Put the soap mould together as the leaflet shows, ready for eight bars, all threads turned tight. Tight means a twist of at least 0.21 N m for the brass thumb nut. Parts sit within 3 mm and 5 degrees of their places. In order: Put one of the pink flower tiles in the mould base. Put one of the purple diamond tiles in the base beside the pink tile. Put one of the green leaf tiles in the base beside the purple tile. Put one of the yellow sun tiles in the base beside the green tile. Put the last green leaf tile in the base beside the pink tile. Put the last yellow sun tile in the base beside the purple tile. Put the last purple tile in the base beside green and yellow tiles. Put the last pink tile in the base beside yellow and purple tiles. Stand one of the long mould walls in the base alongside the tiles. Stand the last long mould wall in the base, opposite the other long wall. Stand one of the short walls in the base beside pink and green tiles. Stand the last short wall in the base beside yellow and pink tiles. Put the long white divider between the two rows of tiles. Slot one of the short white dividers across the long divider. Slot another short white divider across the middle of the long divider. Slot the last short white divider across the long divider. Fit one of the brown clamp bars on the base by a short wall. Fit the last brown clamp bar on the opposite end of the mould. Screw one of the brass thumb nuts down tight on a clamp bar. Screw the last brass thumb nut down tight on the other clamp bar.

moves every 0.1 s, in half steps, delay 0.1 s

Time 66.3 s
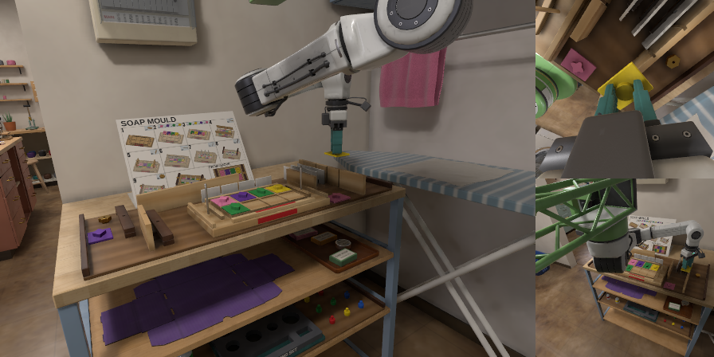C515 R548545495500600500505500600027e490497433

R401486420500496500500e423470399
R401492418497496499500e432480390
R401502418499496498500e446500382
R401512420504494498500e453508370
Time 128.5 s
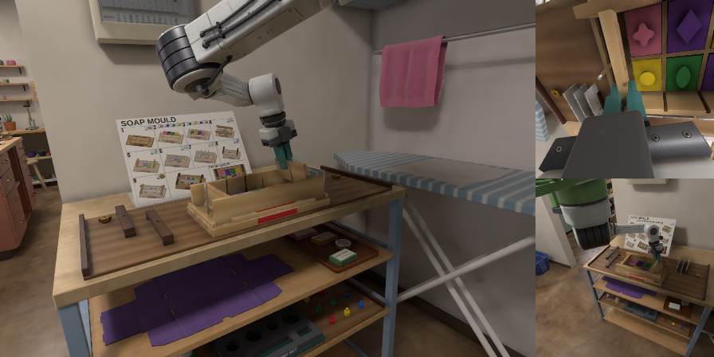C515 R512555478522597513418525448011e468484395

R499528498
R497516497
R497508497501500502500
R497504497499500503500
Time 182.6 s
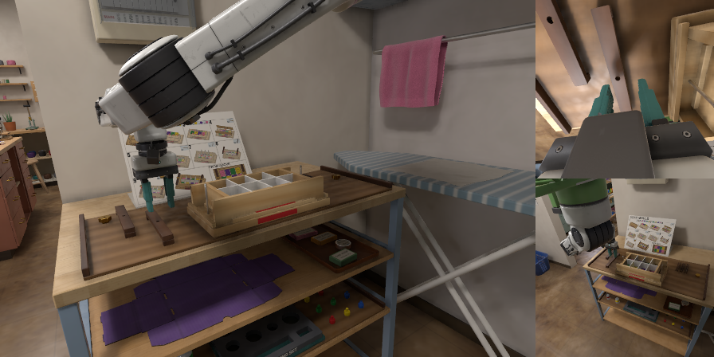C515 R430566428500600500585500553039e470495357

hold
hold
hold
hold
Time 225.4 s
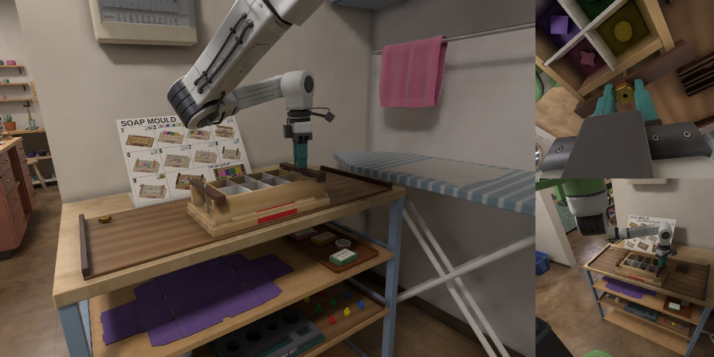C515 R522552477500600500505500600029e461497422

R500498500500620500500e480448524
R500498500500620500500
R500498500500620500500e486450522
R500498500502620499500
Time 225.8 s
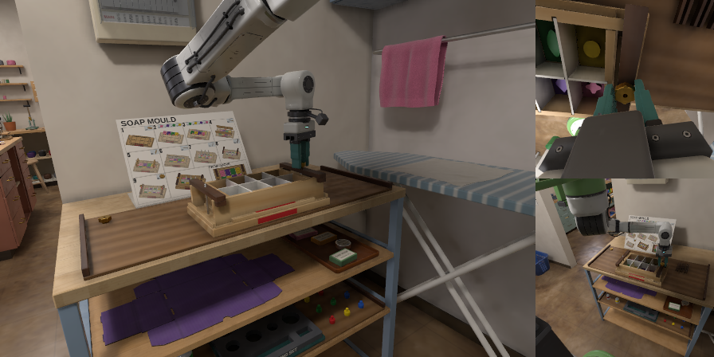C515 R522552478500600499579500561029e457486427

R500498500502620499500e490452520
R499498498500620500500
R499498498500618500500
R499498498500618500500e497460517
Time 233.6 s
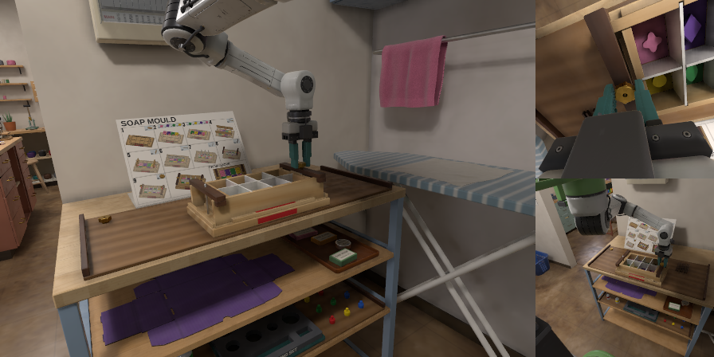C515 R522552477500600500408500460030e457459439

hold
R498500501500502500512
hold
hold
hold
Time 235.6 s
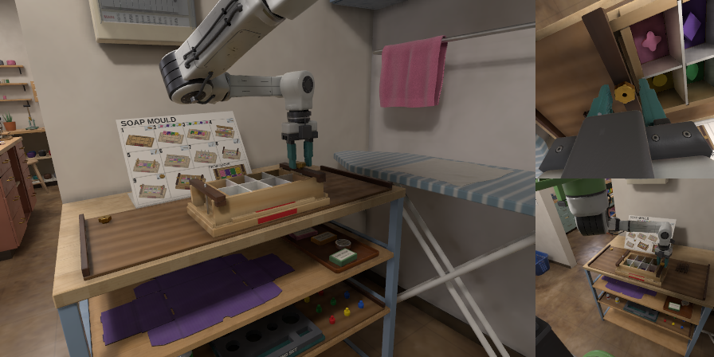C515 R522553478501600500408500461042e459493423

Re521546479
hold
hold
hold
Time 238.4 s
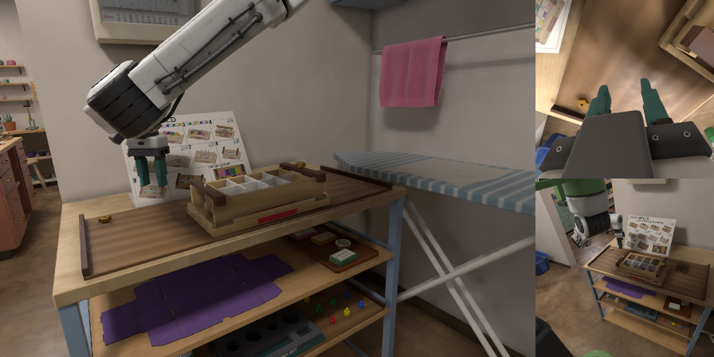C515 R414558450501600500599499486046e448499376

R385552474501422502500
R398546479499430503500
R426536483499448503500
R455524492501468502500
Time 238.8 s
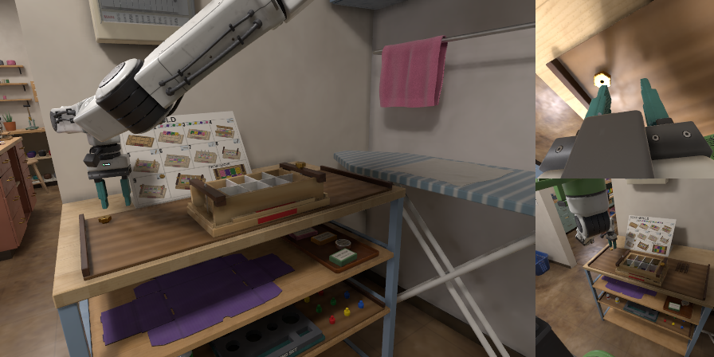C515 R392568444501600499592499539046e447495385

R479512497501486502500
R492502502
hold
hold
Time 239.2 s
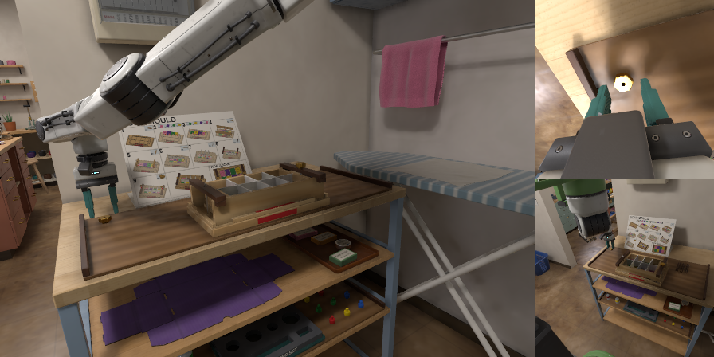C515 R388571443501600500588499548046e446494388

hold
R499506503
R497514503
R497520503501502502500
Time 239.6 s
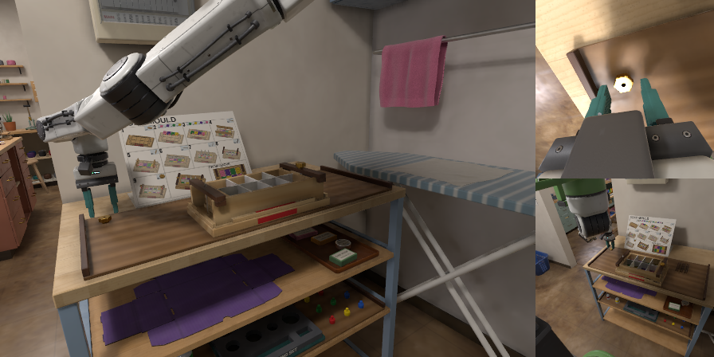C515 R387572444501600500588500547046e446494389

R496522502
R498520501
R499512503
hold
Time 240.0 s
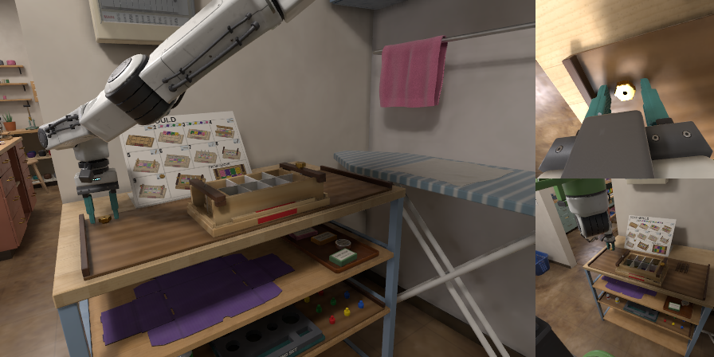C515 R387576444500600500588500547046e447494391

hold
R499500498500500500470
hold
R500498500
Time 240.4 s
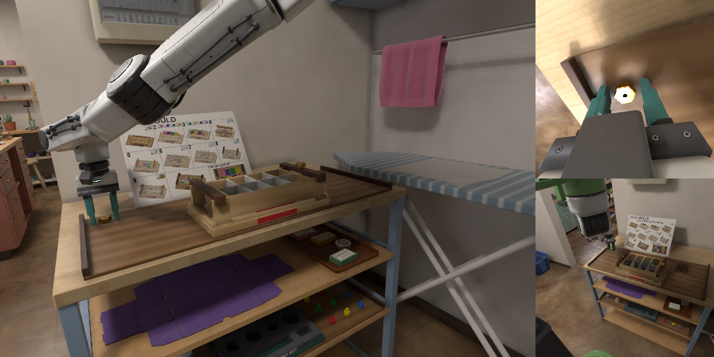C515 R387576444500600500588500547046e447494391

hold
hold
hold
hold
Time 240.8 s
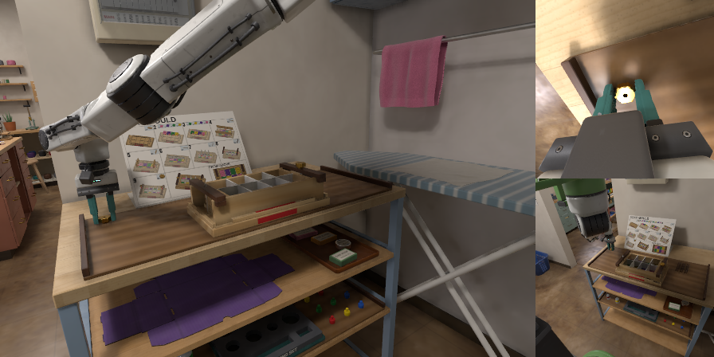C515 R387576444500600500588500547030e447494391

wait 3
R516484497500488500500
R535470495500470500500
R561458494500450500500e511528429
R583456493499434498500e517532426
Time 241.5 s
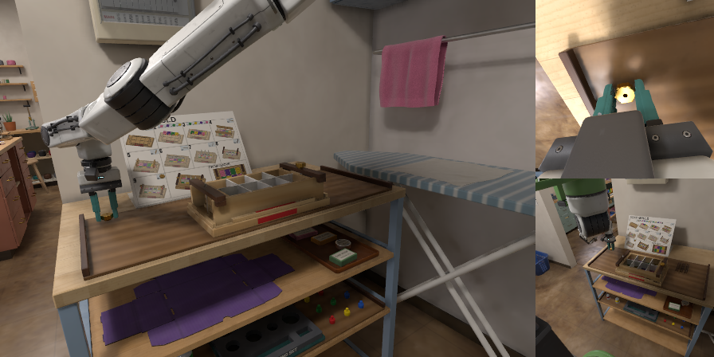C515 R391572444499600500581500559030e448499382

R601452491499420498500e530544431
R612448490501408497500e544554442
R618444489501402497500e554558455
R624440487499396498500e561562470
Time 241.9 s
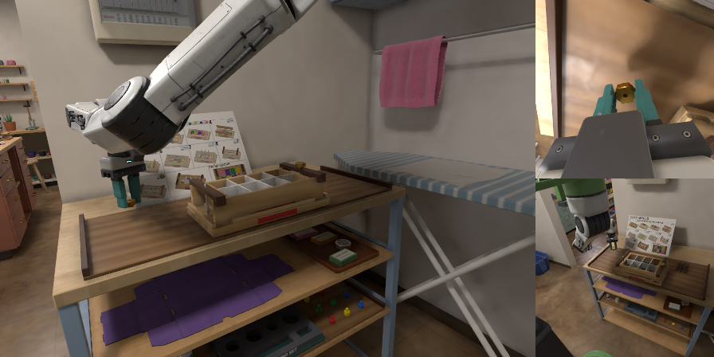C515 R412562442499600501534500594030e457509369

R622440488499398498500e562560487
R610448489499408498500e555550495
R597454491499418498500e522516485
R595458491499422498500e488484470
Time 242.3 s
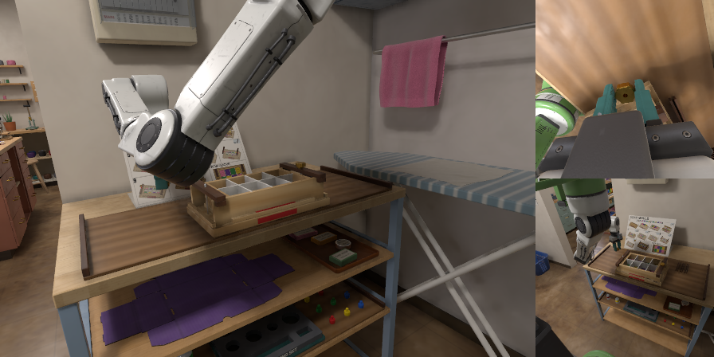C515 R436550440499600501466499594030e467519366

R594460490499422498500e471468465
R588466490499428498500e470468474
R565472492499444498500e475474485
R540480495499464498500e481480493
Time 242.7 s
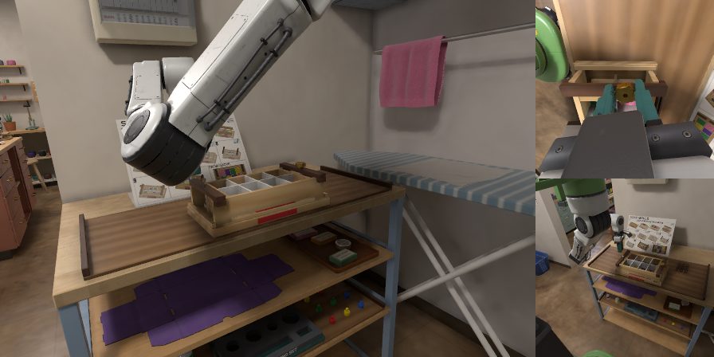C515 R454543438499600500424499565030e462513360

R522488499499482498500e485484496
R512494501e488486497
R504498500e492492497
hold
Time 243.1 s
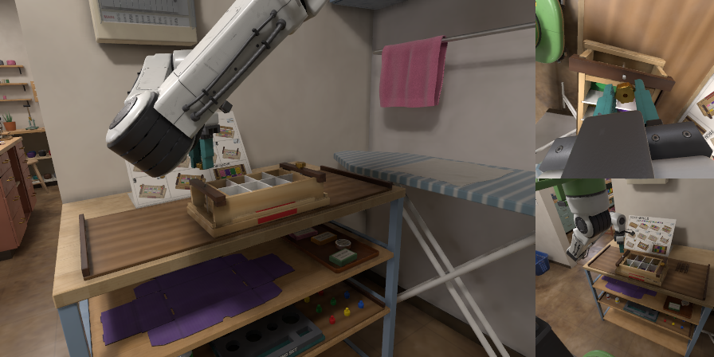C515 R458541437500600499416500555030e460510360

hold
hold
R500512500e496492491
R500526500e489484485
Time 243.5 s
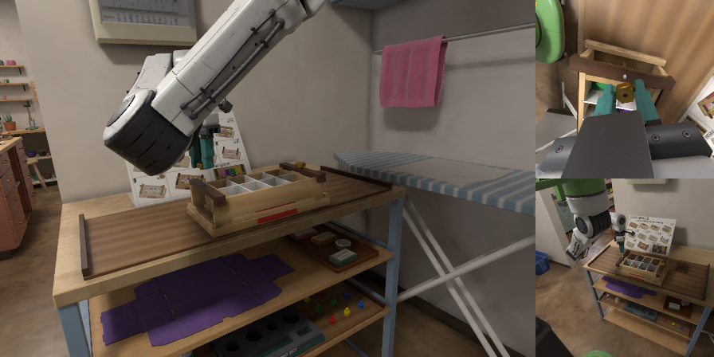C515 R459542437500600499417500555030e459509359

R500534500e485480483
R500536500e486480484
R500528500e488482488
R500518500e491486491
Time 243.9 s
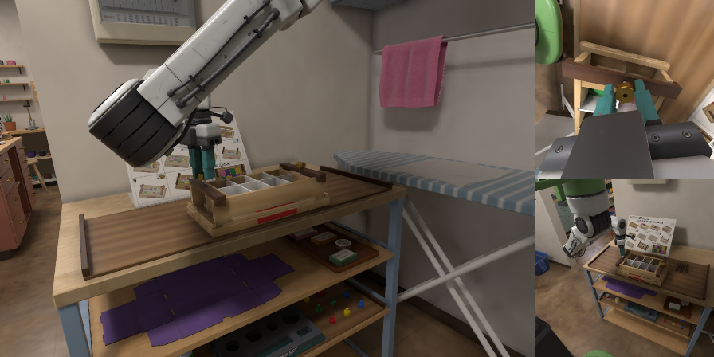C515 R458549437500600499417500555030e456505356

R500514500e490488493
R500510500e491488495
R500506500e494492496
Re498496496
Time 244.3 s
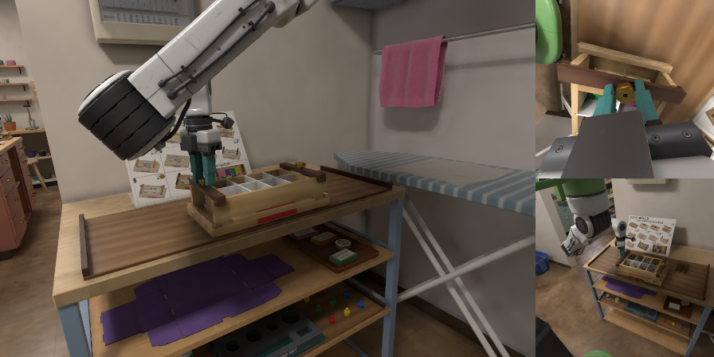C515 R459551437500600499417500555030e455503356

hold
hold
hold
R501498502502532499500
R501498502502568499500
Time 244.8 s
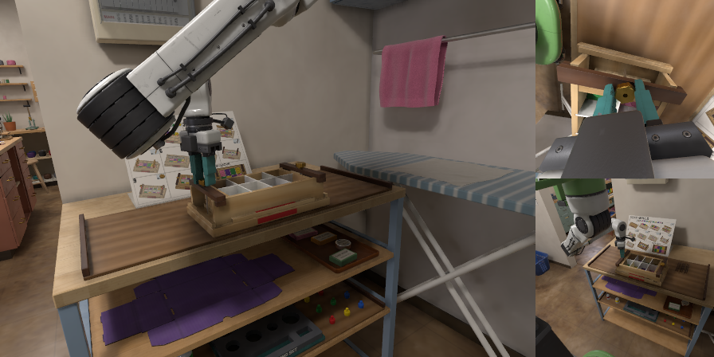C515 R458551437500600500421500562030e454502355

R501498502500596500500e463450502
R501498502500612500500
R501500502500620500500
R502500499500620500500e466442507
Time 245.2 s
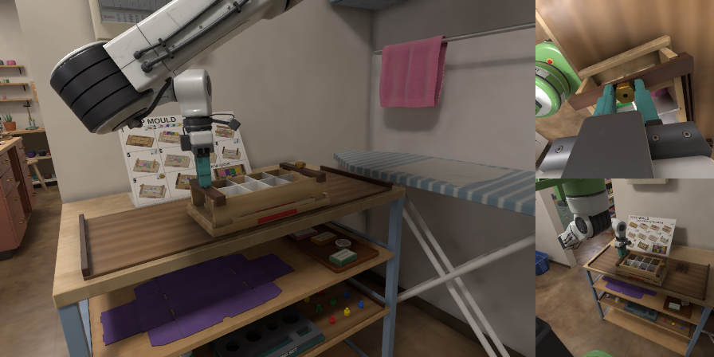C515 R458551438500600500486500599030e447492356

R502500499500620500500
R502500499500620500500
R502500499500620500500e476448509
R502498499500622500500
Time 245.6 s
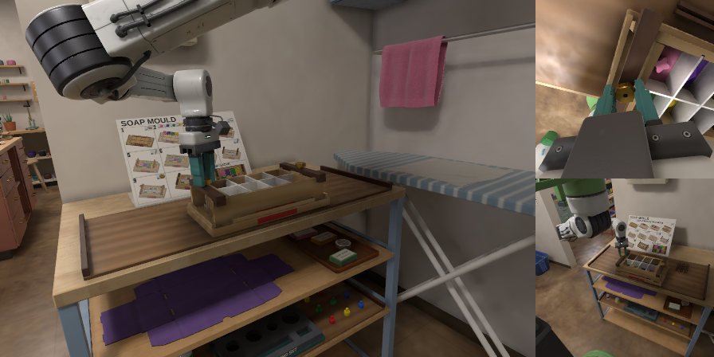C515 R458551438500600500566500575030e441480358

R501498497500622500500
R501498497498620501500e481452515
R501498497498620501500
R501500497498620501500
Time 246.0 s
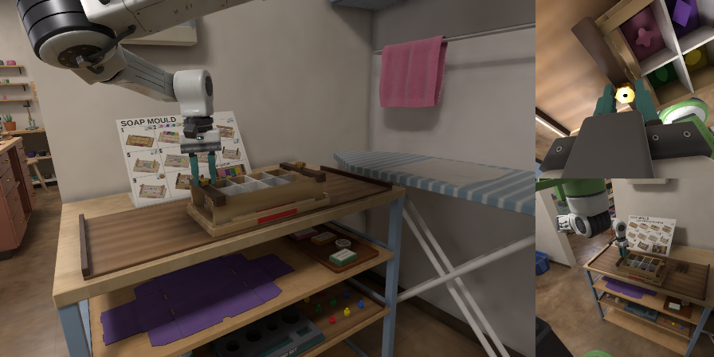C515 R459551438500600500600500498030e437471361

R498498496500622500500e488456517
R498498496500620500500
R498498496499618503500
R497498497499616503500e496486506
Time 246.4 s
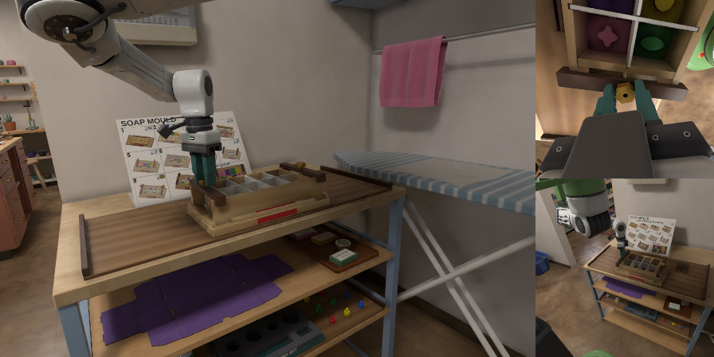C515 R459551438501600500564500423030e435463364

R497498497501616502500
R497500499501614502500e501502497
R497498499501614502500e501502497
R496498500501616502500e503508497
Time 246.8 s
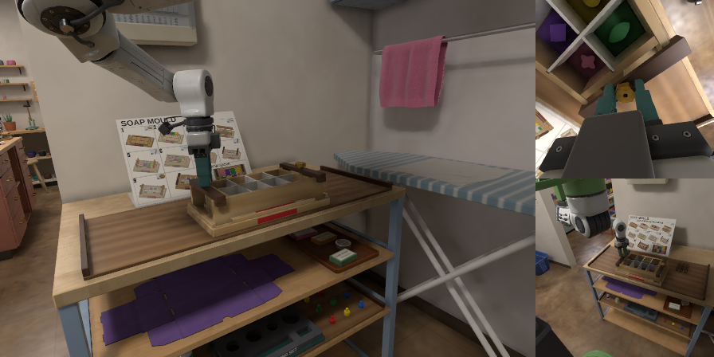C515 R459551438501600500486500401030e435462364

R496498500501616502500e502504499
R496498500501614502510
R496500502501606502509e498492505
R496500502501594502500e500500500
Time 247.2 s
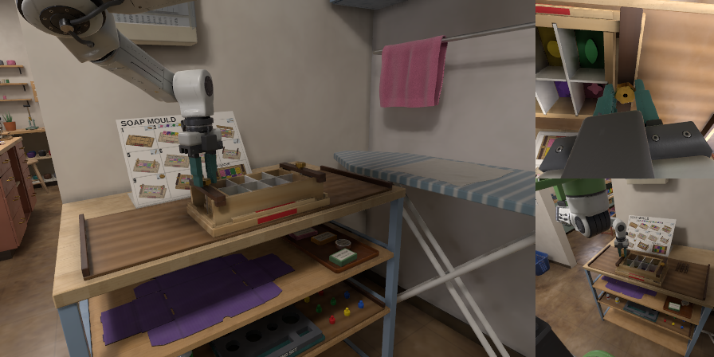C515 R459551438500600500419500442033e435461365

R498500501500566500500e501508493
R500498500500532500500
R500498500500488500500
R500500500500446500500
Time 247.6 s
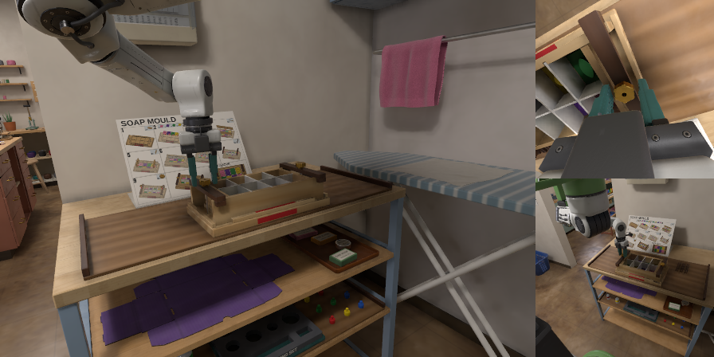C515 R458551438500600500407500464039e435463364

R502500499500414500500
R502500499500394500500
R502500499500384500500
R500500500500382500500
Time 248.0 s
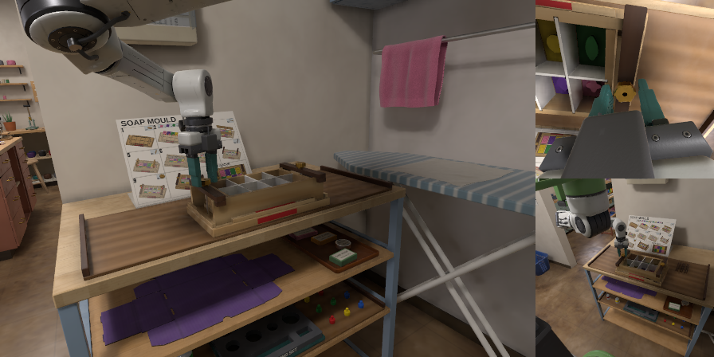C515 R459551438500600500453500412039e437470361

R500498500500382500500e514538487
R500498500500380500500
R500500500498380501500
R500500500498380501500
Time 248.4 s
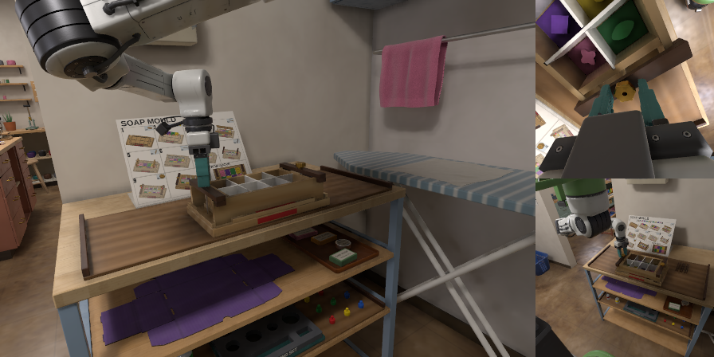C515 R459551438500600500536500407039e441479358

R500500500500380500500
R502500499501380502500
R501500502500382500500
R500500500500382500500e529550496
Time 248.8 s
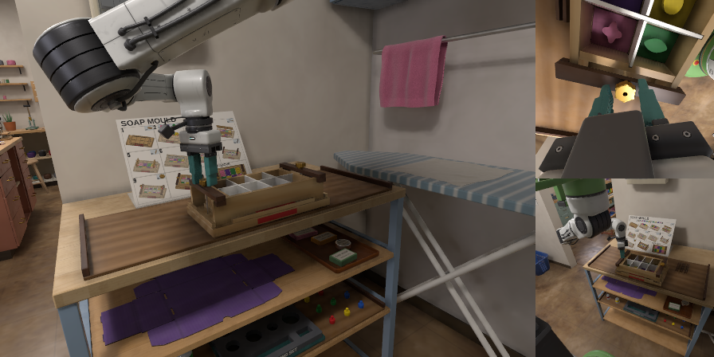C515 R459551438500600500594500467039e446490356

R500500500498380501500
R500500500498380501500
R500500500500382500500
R500500500500382500500
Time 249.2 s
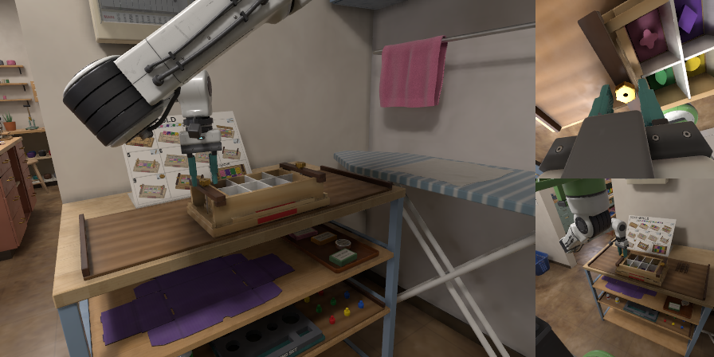C515 R458551438500600500587500550039e454502355

R502500499500380500500e545554506
R502500499500380500500
R500498500501382502500
R500498500498382501500
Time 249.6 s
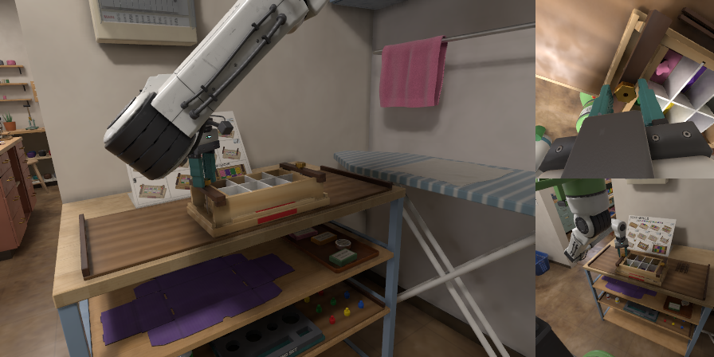C515 R459551438500600500519500598039e464514357

R500500500500382500500e552550522
R500500500500380500500e535532515
R500500500500380500500e514512507
R500498500498382501477e503502503
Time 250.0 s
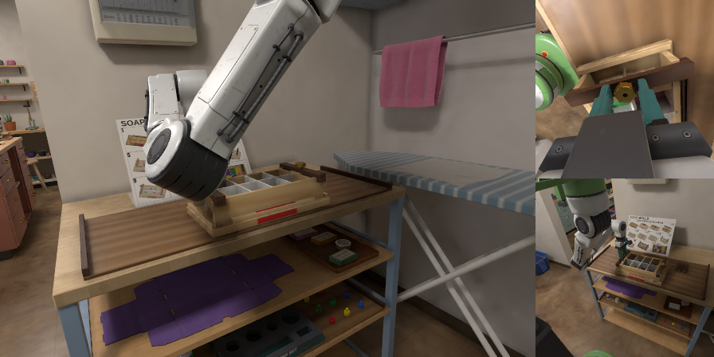C515 R458551438500600500438500578039e472521360

R501500502500390500500e500500500
R501500502500404500500e500500500
R500500500500434500500e499500498
R502498499500470500500
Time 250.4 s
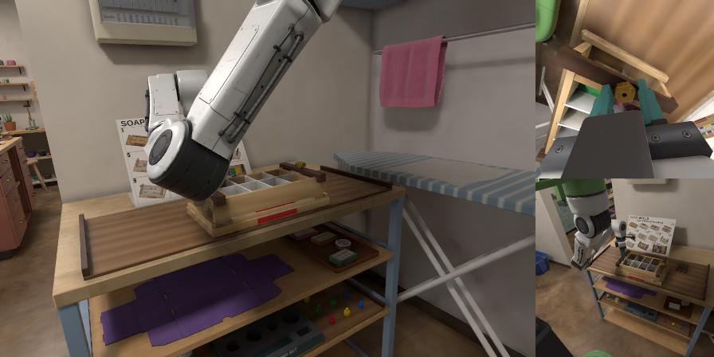C515 R459551438501600500403501523031e472521361

hold
hold
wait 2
R498498501501534502500e451456481
R498498501501570502500e405408467
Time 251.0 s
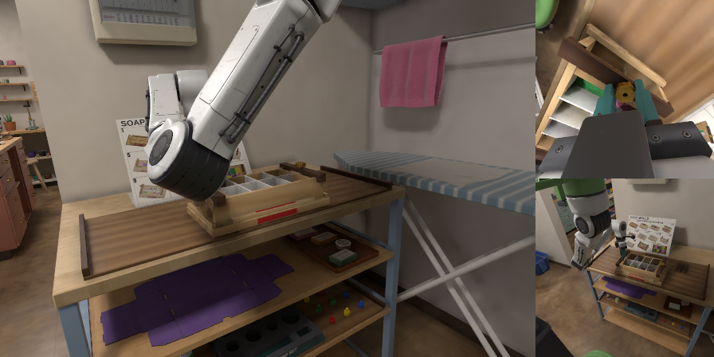C515 R459551438500600500402500521030e469518359

R498500501500592500500e403396472
R499500498500602500500
R499500498501610502500e451436494
R500500500499614503500
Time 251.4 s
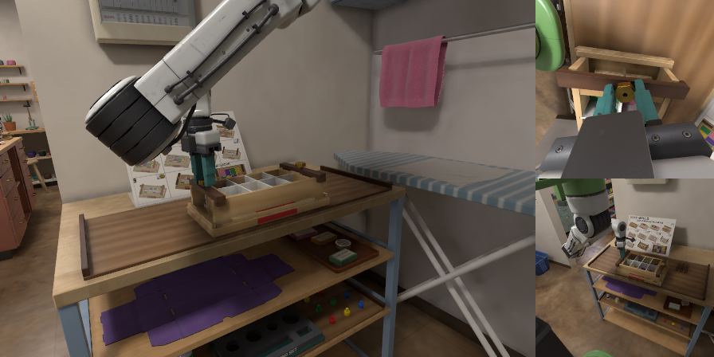C515 R459551438501600500437500577030e454501355

R500498500498614501500
R500498500500614500500e462442504
R500498500500614500500
R499498498500614500500
